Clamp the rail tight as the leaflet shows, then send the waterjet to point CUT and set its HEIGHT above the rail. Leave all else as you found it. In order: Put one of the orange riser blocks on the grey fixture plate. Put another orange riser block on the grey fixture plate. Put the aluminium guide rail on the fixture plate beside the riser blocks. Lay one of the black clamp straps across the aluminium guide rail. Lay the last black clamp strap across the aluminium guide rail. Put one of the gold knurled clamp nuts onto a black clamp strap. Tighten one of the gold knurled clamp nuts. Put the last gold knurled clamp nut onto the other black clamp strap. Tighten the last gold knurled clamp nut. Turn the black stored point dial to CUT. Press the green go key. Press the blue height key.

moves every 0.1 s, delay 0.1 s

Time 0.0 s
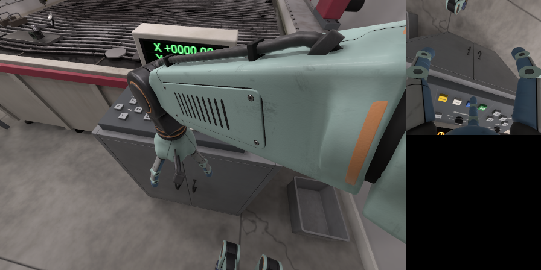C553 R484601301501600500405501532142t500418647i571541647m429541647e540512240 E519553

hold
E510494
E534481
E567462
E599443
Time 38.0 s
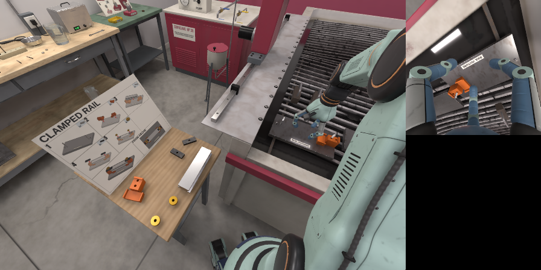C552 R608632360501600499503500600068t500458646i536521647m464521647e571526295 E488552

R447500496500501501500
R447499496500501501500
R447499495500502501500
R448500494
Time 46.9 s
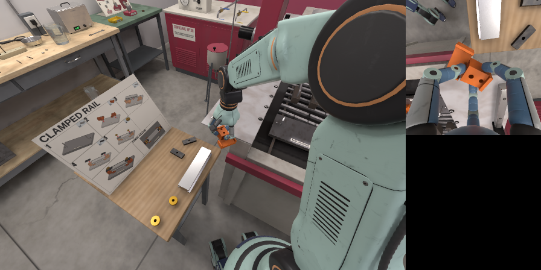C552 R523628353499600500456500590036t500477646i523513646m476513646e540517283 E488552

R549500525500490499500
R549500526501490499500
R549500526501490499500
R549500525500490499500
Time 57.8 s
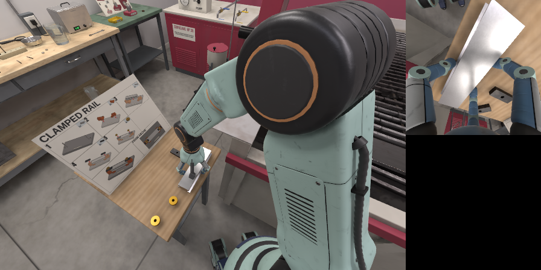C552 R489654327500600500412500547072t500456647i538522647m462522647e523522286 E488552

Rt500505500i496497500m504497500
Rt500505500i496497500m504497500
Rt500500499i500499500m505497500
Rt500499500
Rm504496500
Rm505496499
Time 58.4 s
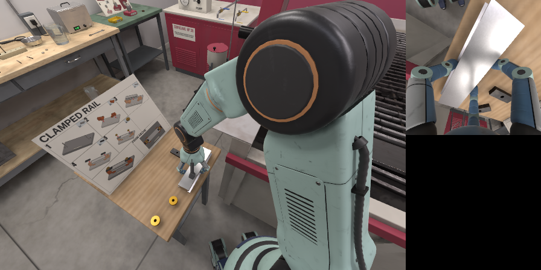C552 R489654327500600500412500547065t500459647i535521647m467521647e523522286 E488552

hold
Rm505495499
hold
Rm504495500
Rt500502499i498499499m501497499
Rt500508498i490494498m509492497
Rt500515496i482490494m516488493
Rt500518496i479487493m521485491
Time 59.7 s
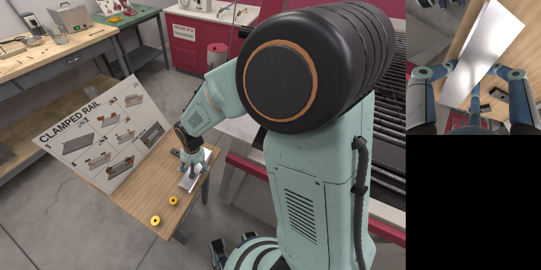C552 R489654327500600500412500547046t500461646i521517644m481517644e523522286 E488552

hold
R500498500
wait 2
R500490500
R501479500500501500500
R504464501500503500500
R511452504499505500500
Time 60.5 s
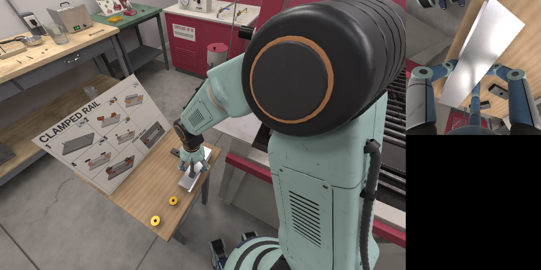C552 R490650327500600500412500547045t500461646i521517644m482517644e525520283 E488552

R525455510499509500500
R538466515500513500500
R546479520500515499500
R549487521500516499500
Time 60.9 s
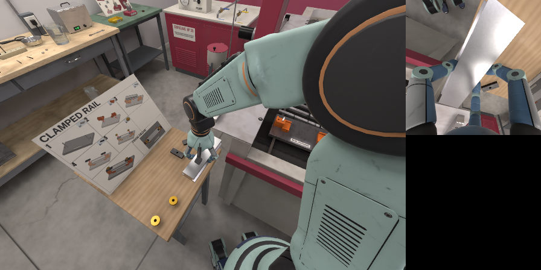C552 R499633331499600500419499559045t500461646i521517644m482517644e535514274 E488552

R551494522500516499500
R552497522500516499500
R553498522500517499500
R552498521500517499500
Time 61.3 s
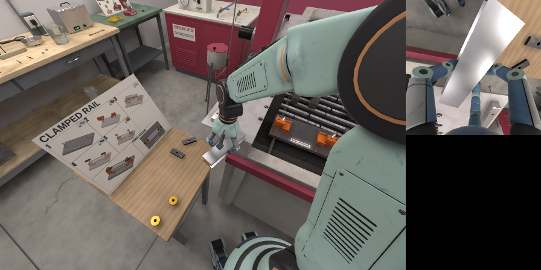C552 R521630340499600500435499576045t500461646i521517644m482517644e541513274 E488552

R551499521500516499500
R552499521500516499500
R552499521500517499500
R552499520500517499500
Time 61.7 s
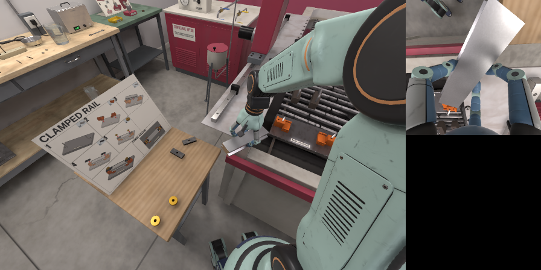C552 R544630349499600500456499590045t500461646i521517644m482517644e546515279 E488552

R553498520500517499500
R552498520500516499500
R553498520500516499500
R553499520500517499500
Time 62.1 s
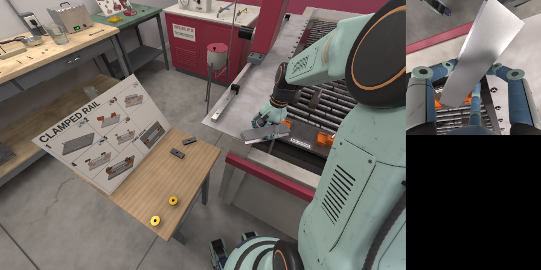C552 R564630357499600500477500597045t500461646i520517644m482517644e553518287 E488552

R553499519500517499500
R552498519500517499500
R553498519500517499500
R552498518500517499500
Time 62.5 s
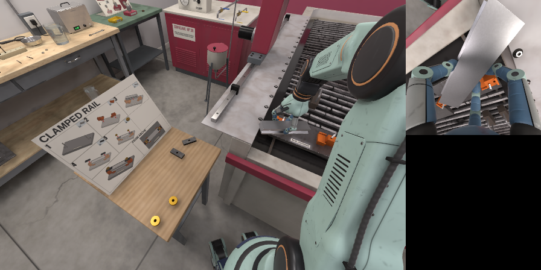C552 R590630366499600500505500600045t500461646i520517644m482517644e562524295 E488552

R552499518500517499500
R551500518500516499500
R550503517500516499500
R546508516500515499500
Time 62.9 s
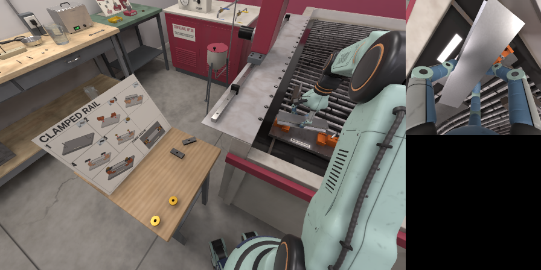C552 R613631374499600500530500595045t500461646i520517644m482517644e574534304 E488552

R536519512500513500500
R523529508501509500500
R510528504501505499500
R502520501
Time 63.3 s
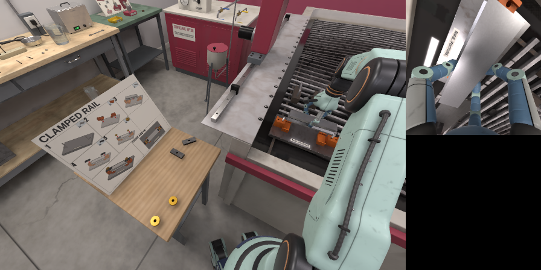C552 R628639379499600500548501588045t500461646i520517644m482517644e584547311 E488552

R499510500500501499500
hold
R499497499500500500500
hold
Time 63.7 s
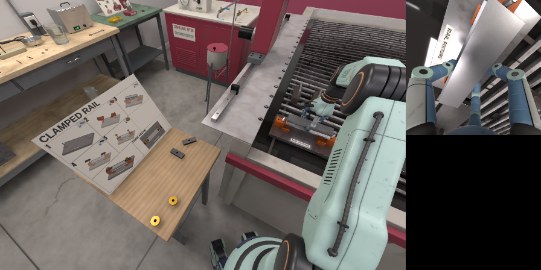C552 R629646380500600500550500587045t500461646i520517644m482517644e585550312 E488552

hold
hold
hold
R501501500498501498500
R501504500497502496500
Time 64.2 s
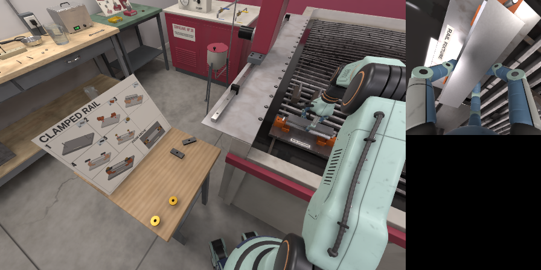C552 R629646380500600500550500587045t500461646i520517644m482517644e585549312 E488552

R499504501497501496500
R497503501
R497503501500500500500
R498503500
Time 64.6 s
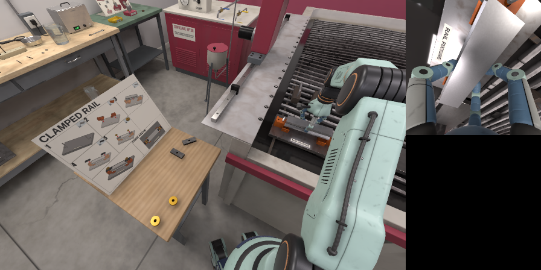C552 R629648380505600497551500586045t500461646i520517644m482517644e584551314 E488552

R499502500501500502500
R499502500
hold
R499499500500500501500
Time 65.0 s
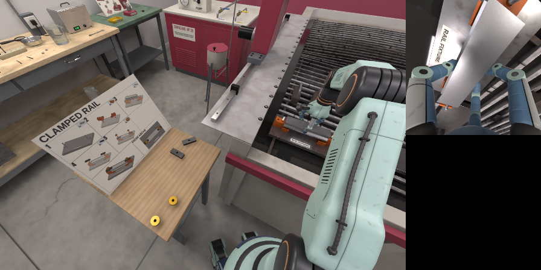C552 R629650380503600498551500586045t500461646i520517644m482517644e584552314 E488552

hold
hold
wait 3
R499499500
R499502500
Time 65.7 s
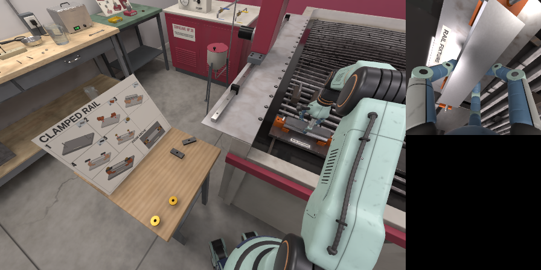C552 R629651380502600498551501586044t500461646i520517644m482517644e585552314 E488552

R499504500
R499505500500500499500
R499505500
R499505500
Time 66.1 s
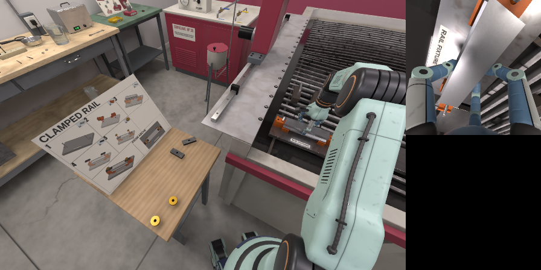C552 R629653380503600498551500586044t500461646i520517644m482517644e585553314 E488552

hold
hold
R500500500
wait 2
R499502500t500515497i494493498m509491496
Rt500503502i506500504m495499503
Rt500480505i526511508m472513507
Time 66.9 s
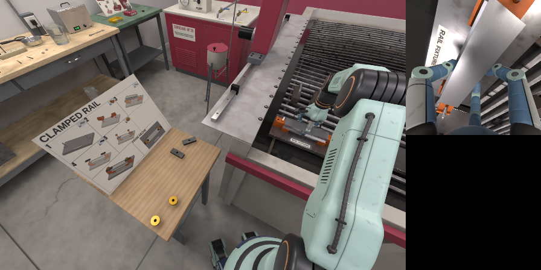C552 R629654380503600499551500586044t500461646i519517643m482517644e585553315 E488552

Rt500464502i543521505m462516506
Rt500462498m454523500
Ri528513497m468514496
Rt500489497i517507496m481508495
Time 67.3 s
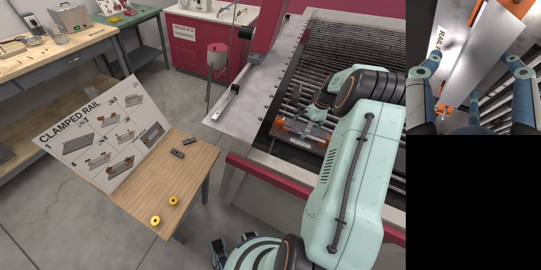C552 R629655380503600498551500586125t500425649i558536650m442536651e585554315 E488552

Rt500497499
Rt500498499
Rt500498499i502501499
hold
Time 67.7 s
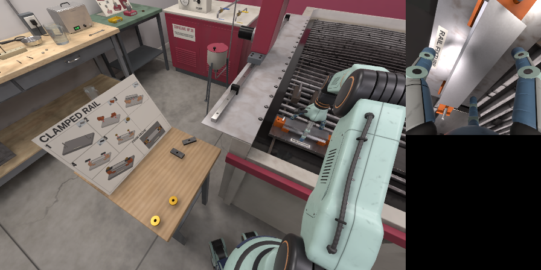C552 R629655380503600498551500586142t500419647i570541647m430540647e585554315 E488552

R500495500t500512500i490494500m510494500
R500487500i490494500
R499474500t500512500i491495500m509495500
R497459499t500507499i492495499m509495499
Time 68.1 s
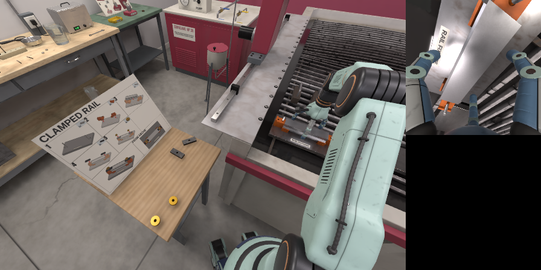C552 R629651380503600498551500586126t500429647i562535647m439535647e585552315 E488552

R486456495t500506500i491495500m509495500
R469464490500500501500t500505500i491495500m509495500
R456477486500500501500t500506500i490495500m510494500
R450488485t500507500i491495500m510494500
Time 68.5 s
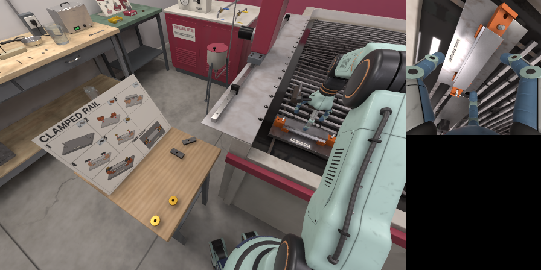C552 R619634378503600499551500586107t500436647i552530647m448530647e579541309 E488552

R448495484t500508500i491495500m510494500
R446498483t500508500i491494500m510494498
R447500484t500508500i490494496m510494494
R447500484500500501500t500508500i490494492m510494490
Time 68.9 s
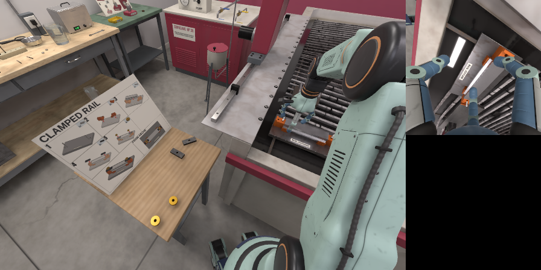C552 R597632370503600499551499586083t500446647i541524647m460523646e566529301 E488552

R447500484t500508500i490494489m510494488
R446500484t500511494i493496491m504498494
R446500485t500512491i496498494m504498495
R447499487t500512489i497499496
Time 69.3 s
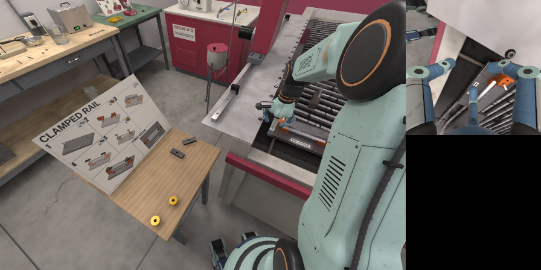C552 R573632364503600499551499586058t500457644i529517636m471517635e556522294 E488552

R446500487500500502500t500509493i498499498
R446500488t500507500i493496496m507496496
R446500488t500499500i500500499m500500499
R446499489t500501497i500500499
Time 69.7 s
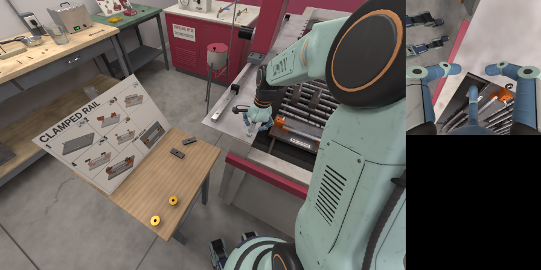C552 R552632359502600500551499586046t500468636i526516633m474515632e548519288 E488552

R445500490t500501498i497498499m503499500
R445500492t500501497i502501501m498501501
R445500492
R446500493
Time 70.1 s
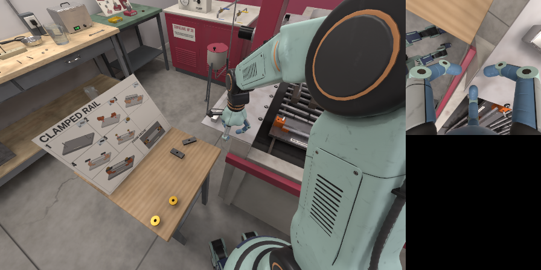C552 R525632354502600500551499586043t500469634i525515632m475514632e541518285 E488552

R445500493500500502500
R445500494
R445500494
R445500495
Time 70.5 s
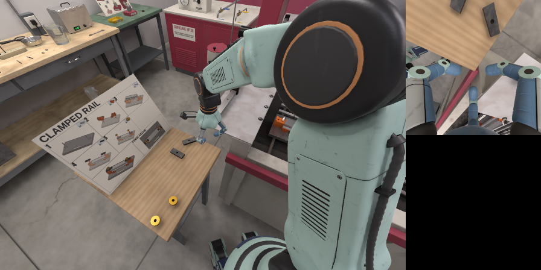C552 R504632351501600500551499586047t500469633i527516633m473516632e533519286 E488552

R446502495
R448506495
R456514495
R467525496
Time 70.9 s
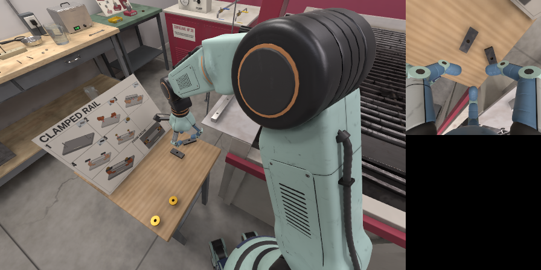C552 R478634349501600500551500586047t500469633i527516633m473516632e523524289 E488552

R480530498
R492526500
R499517500
R501507500
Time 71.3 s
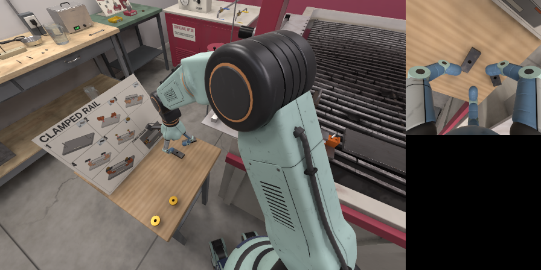C552 R471645348501600500551500586047t500469633i527516633m473516632e515530293 E488552

hold
R500500500500500501500
R500500500
hold
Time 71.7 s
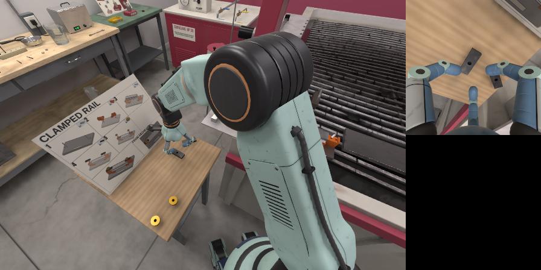C552 R471646348500600500551500586047t500469633i527516633m473516632e515531294 E488552

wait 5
R500501500
hold
hold
hold
R501506499500501500500
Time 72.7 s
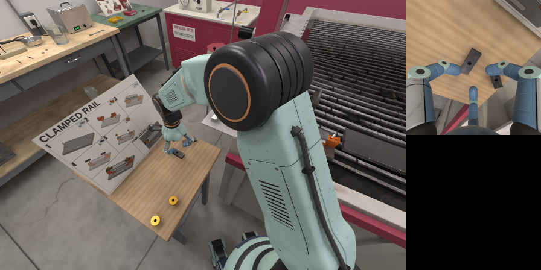C552 R471647348500600500551500586047t500469633i527516633m473516632e515531294 E488552

R501514499
R500523499500501500500
R500527499
R500522500
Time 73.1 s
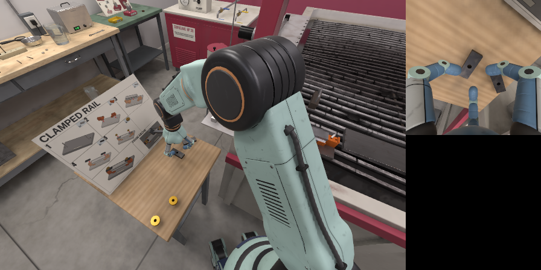C552 R471652348500600500552500585047t500469633i527516633m473516632e513533296 E488552

R500514500
R500506500
hold
hold
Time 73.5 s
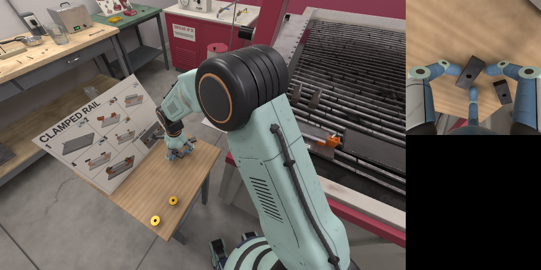C552 R471659347500600500552500585047t500469633i527516633m473516632e512536299 E488552

R500500500t500504500i496497500m504498501
hold
Ri496497500m504498500
Rt500506500i495498500m505497500
Rt500501500i495498500m505497500
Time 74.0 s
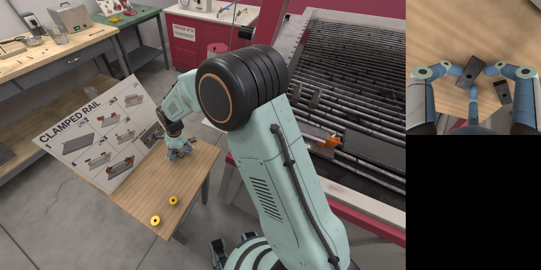C552 R471659347500600500552500585040t500472633i524513633m476514633e512536299 E488552

Ri495498500
Ri500499500m505497500
Rt500502499i499499499m502499499
Rt500505498i497497498m503498497
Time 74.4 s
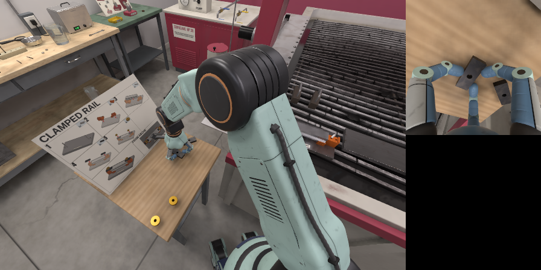C552 R471659347500600500552500585033t500473633i520512633m480512633e512536299 E488552

Rt500506497i494496496m504497496
hold
Rt500506498i495496497m504496498
Rt500506498m504495498
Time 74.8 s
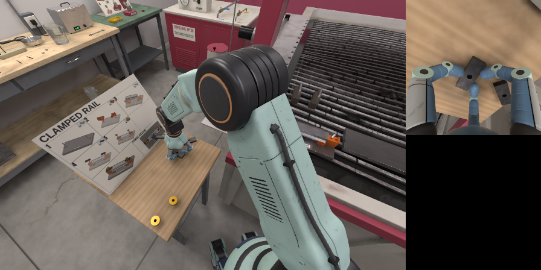C552 R471659347500600500552500585029t500474632i517511631m483511631e512536299 E488552

Rm503495498
Ri498495498
R500498500
R500492500
R500483500
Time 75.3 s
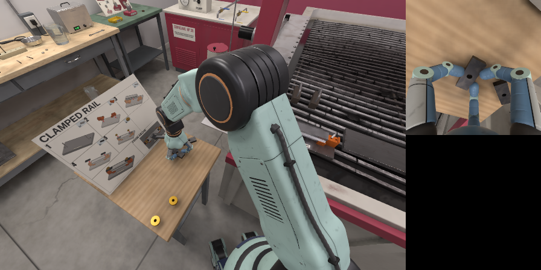C552 R471659347500600500552500585028t500474633i516511631m483511632e512536298 E488552

R502469500
R507458500t500506497i499495499m501494498
R520458502
R534466504
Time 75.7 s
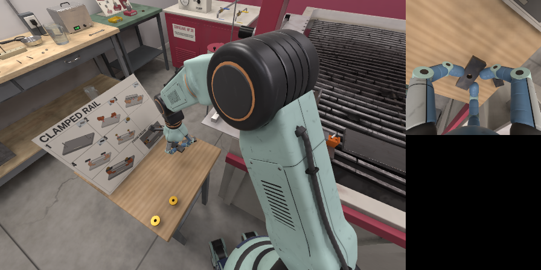C552 R474644348500600500552500585028t500474633i516511631m483511632e516530294 E488552

R544477506
R549486506
R552493506
R552497507
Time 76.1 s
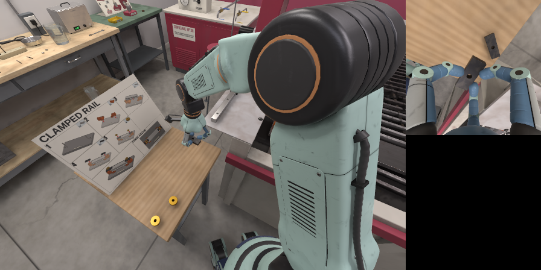C552 R493635350499600500552501585028t500474633i516511632m483511632e527522288 E488552

R551499507i500495499
R552499508
R552500509501499499500
R551500511
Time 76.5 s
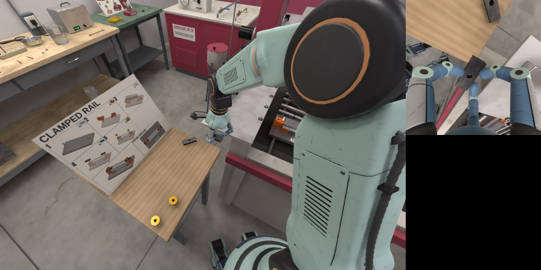C552 R513635353499600500552501585028t500474633i517511632m483511632e536519287 E488552

R550500513
R550500515
R549500517
R549499518
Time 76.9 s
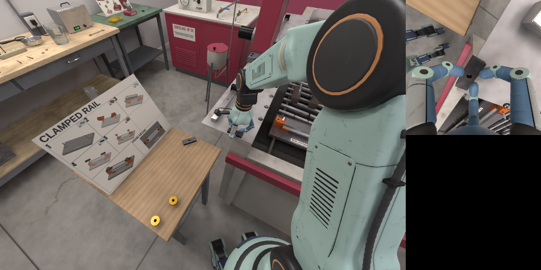C552 R538635359499600500551500586028t500474633i517511632m483511632e543519289 E488552

R549500519500499499500
R548500521
R547500522
R546500524t500507496i500495498m500495499
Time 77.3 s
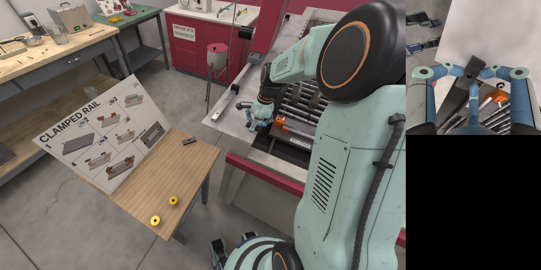C552 R559635368499600500551500586028t500474633i517511632m483511632e550523295 E488552

R546500525
R546500526
R545500526
R545500526
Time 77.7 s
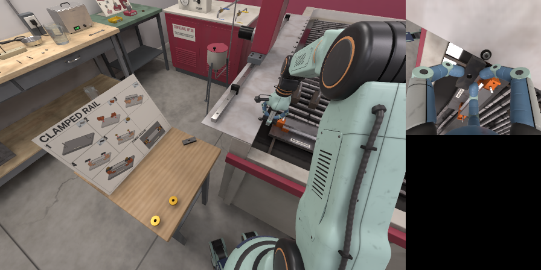C552 R579635379499600500551500586028t500474633i517511632m483511632e558530303 E488552

R544501526500499499500
R543503525
R538510522
R531516518t500506498i496496497m505496497
